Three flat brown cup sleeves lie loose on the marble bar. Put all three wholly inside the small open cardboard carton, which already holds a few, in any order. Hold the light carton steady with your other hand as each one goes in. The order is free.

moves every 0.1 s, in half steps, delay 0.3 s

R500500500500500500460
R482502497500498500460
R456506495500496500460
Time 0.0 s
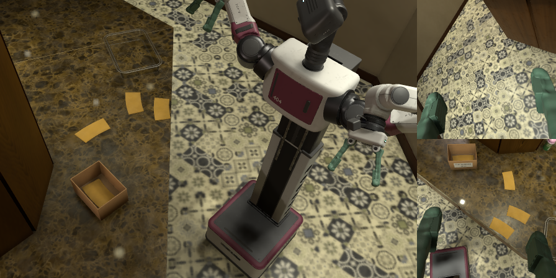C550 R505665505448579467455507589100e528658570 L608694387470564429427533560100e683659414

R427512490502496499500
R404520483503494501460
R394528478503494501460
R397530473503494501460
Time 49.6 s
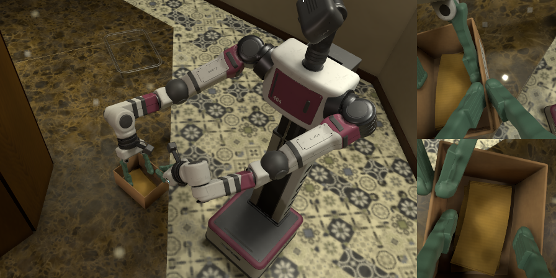C550 R465767427526589461426492433068e491726491 L481762432447571546566500575001e569726418

hold
R500476500 L500500500500500500518
R500452500
R497434505500508500500
R495426510499518498460
R490438516499526496500
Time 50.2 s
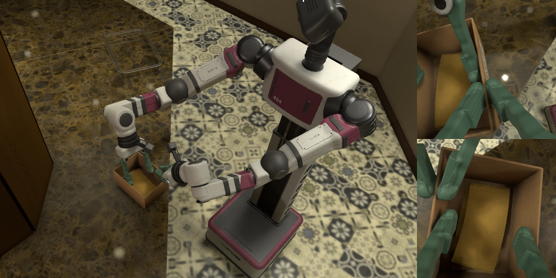C550 R465763427525589461426492434068e491726491 L481762432447571546566500575001e569726418

R488456521499534496500
R488466521499536496500
R488468521496536495500 L500496500
R488470521496536495500 L502484499
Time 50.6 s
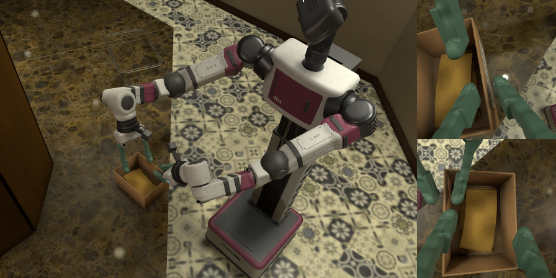C550 R463749430520588457416493446067e489722494 L481762432447571546566500575022e569726418

R490474520499536496500 L505470496
R491480518497538497500 L520452483497500499500
R490486516497538497500 L536438467496500495521
R492494513497536497500 L554438451496500493500
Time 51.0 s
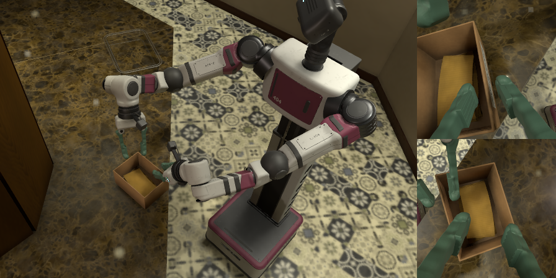C550 R461742434510587451404495472035e487723502 L481760432447571546566500575024e569726418

R491500511497536499500 L565442441493500492500
R491506511497536499500 L573454432492500490500
R493512511497536499500 L575466432494502489500
R494518508496538499500 L565480441495502491500
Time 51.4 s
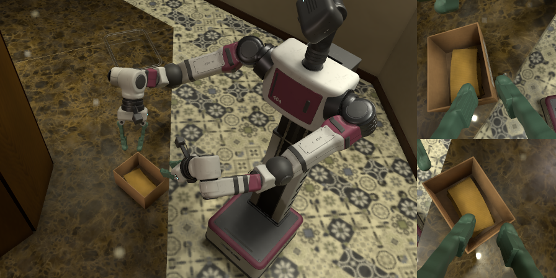C550 R459740438499586448400497497028e486724509 L488749425448573544565501576024e572727413

R494522508496538499500 L552492452496500493500
R495528510496536499500 L529500474
R494532508496536499500
R494536508496536499500 L500500500
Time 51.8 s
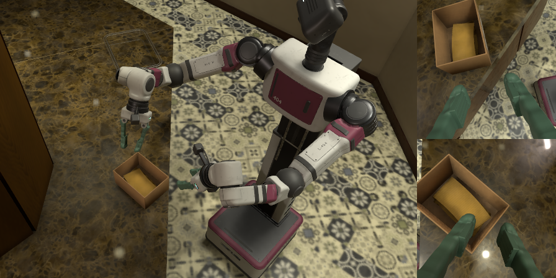C550 R457743440482584449404497529028e487728513 L504740410454579540565500576045e578728404

R494536508496536499500
R496532506497530499500
R499526503498522501500
R500514500500514500500
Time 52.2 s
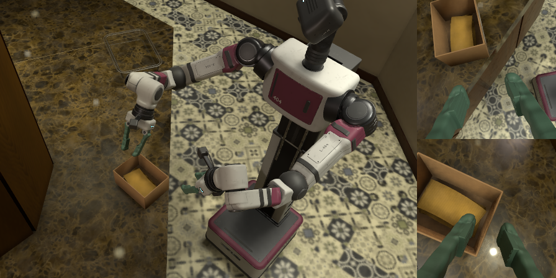C550 R455750442469582453416499554028e490734516 L507740408455580539565500576045e580728401

hold
R501498502500500500500
hold
hold
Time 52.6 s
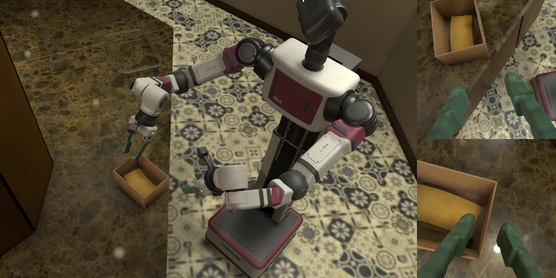C550 R455755442463582457425500566028e493738516 L507740408455580539565500576045e580728401

R500500500
hold
L502500499
L504500499
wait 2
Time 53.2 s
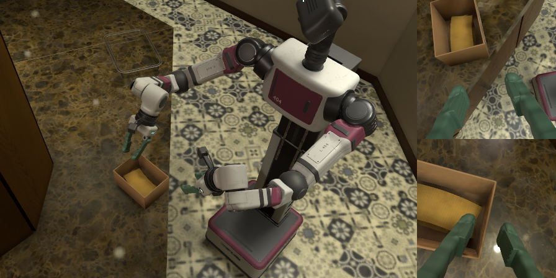C550 R455755442463582457425500566028e493738516 L507740408455580539565500576045e580728401

hold
R500518500
R499536498500500500478
R499536498
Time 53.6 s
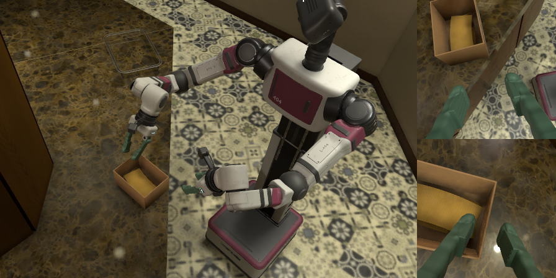C550 R455755442463582457425500566028e493738516 L507740408455580539565500576045e580728401

R500526500
R500514500
hold
hold
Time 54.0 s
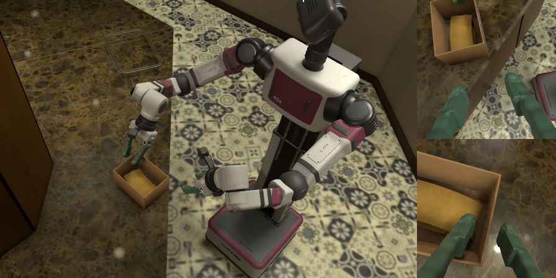C550 R455761442463582457425500566028e495741517 L507741408455580539565500576045e580728401

hold
hold
R500498500500500500497
hold
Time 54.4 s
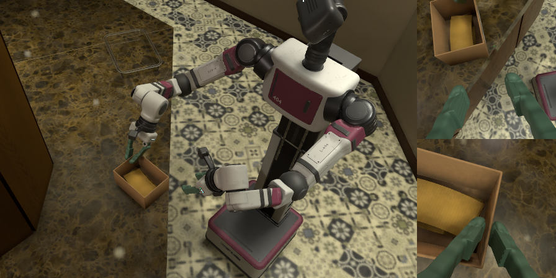C550 R455763442463582457425500566003e496742517 L507740408455580539565500576045e580728401

hold
R501500502
hold
hold
R479500492500502500500
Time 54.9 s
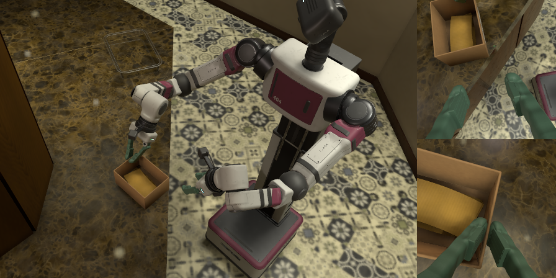C550 R455762442463582457425500566002e496742517 L507741408455580539565500576045e580728401

R453500484500504500500
R431500474500504500500
R417500470501504502500
R412500470501506502500
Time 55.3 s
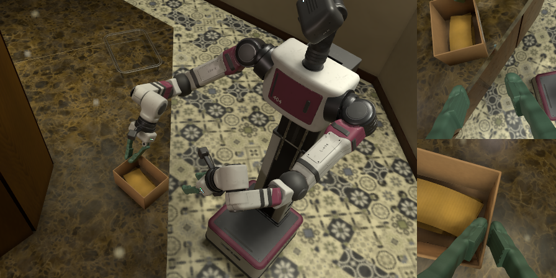C550 R454763442463582457425500566001e495741516 L507740408455580539565500576045e580728401

R413500471
R425500476501504502500
R442500483501504502516
R470500491
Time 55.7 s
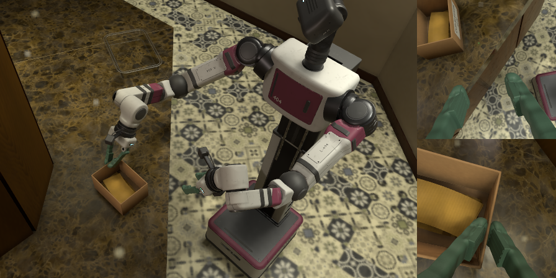C550 R438762436461582458427500568001e491733505 L507740408455580539565500576045e580728401

R491500497
hold
hold
hold
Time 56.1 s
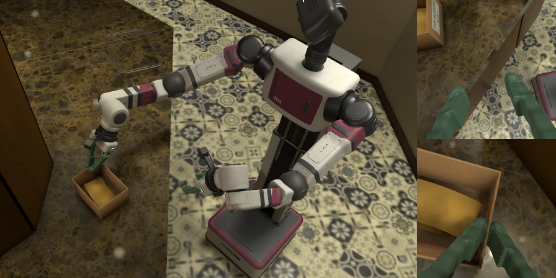C550 R423762431460582459429500570001e489723495 L507741408455580539565500576045e580728401

hold
hold
hold
hold
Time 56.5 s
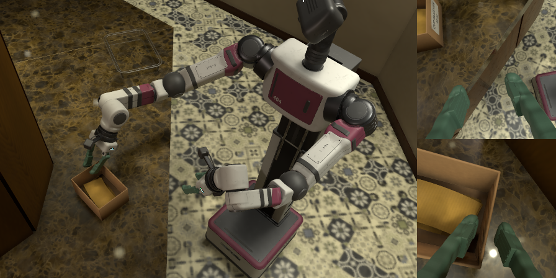C550 R423762431460582459429500570022e489723495 L507740408455580539565500576045e580728401

R500488500
R501474502
R499458509
R495450518501500497523
R487452544503500495500
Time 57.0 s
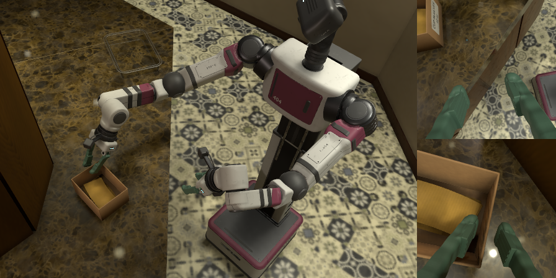C550 R423761431460582459429500570022e488723495 L507740408455580539565500576045e580728401

R480460568504500494500
R478466581506500494500
R478466581508500491500
R476466581508500491500
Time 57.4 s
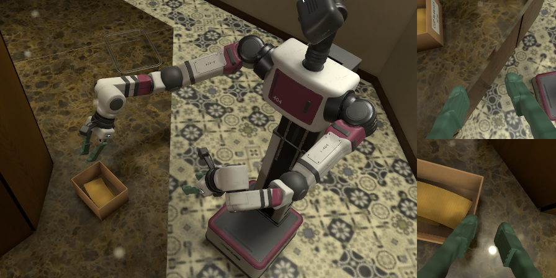C550 R422752436461583460429500570022e486718499 L507741407455580539565500576045e580728401

R478466576506500494500 L502500499
R483472564505500496500
R487478550505500496500
R492488528
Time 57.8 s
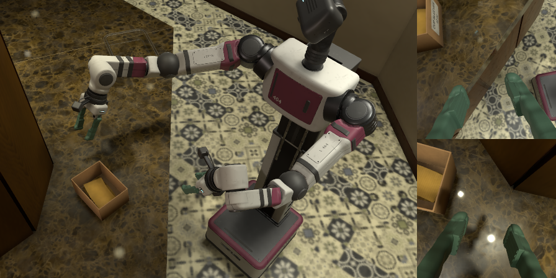C550 R416744454466587465429501570045e483711507 L507740408455580539565500576045e580728401

hold
R500500500
hold
hold
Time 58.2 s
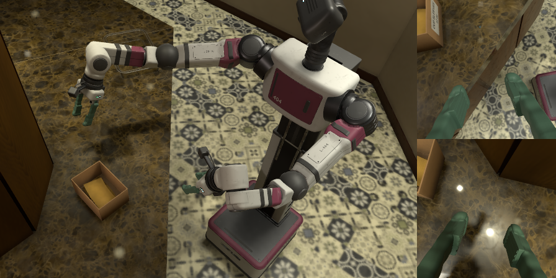C550 R413739466468589467429501570045e482706511 L507740408455580539565500576045e580728401

hold
hold
hold
hold
R501500497
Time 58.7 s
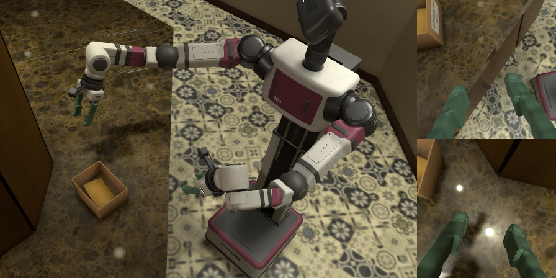C550 R413739465468589467429500570045e482706511 L507741408455580539565500576045e581728401

hold
hold
hold
hold
hold
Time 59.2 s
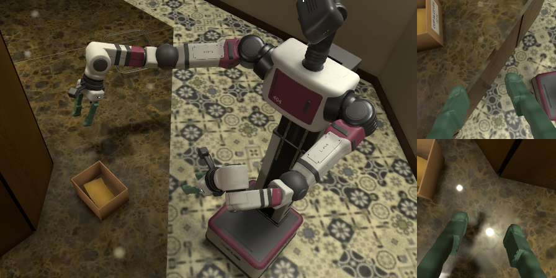C550 R413739465468589467429500570045e482706511 L507741408455580539565500576045e580728401

hold
hold
hold
hold
